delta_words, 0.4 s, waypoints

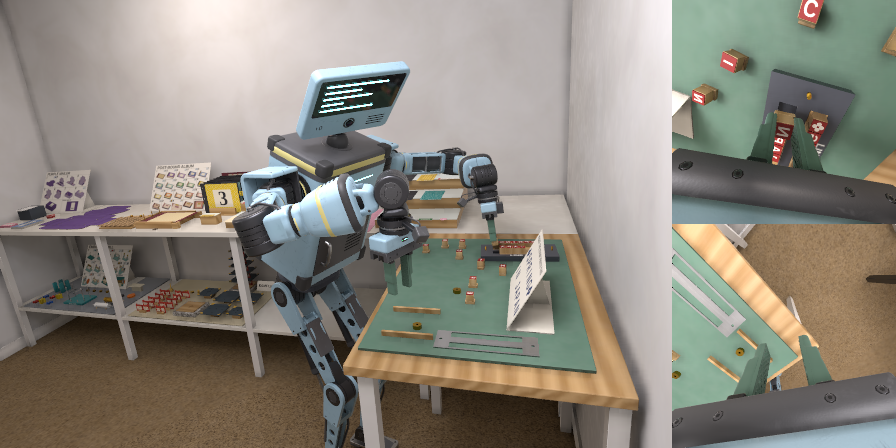R 87 419 900, 0 100 0, -75 1 -67, 36. L 467 548 1475, 7 98 -17, 29 14 95, 19. Base. Camera 633, -3 29 96, 99 11 0

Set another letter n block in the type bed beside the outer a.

R right 0 L right 4 down 22 near 1 tipaway 0 close 19 B500500500
